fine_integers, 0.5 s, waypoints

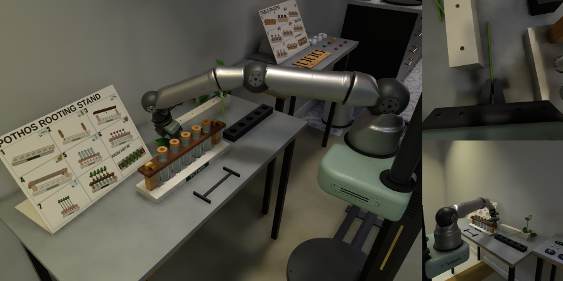R 682 227 800, -4 -41 -91, -100 10 0, 4. Camera -62 992 1523, 49 -66 -57, -80 -60 0
68171,22705,79985,18771,-20717,4058,392

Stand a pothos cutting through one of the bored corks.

68170,22698,82088,18774,-20724,4052,0
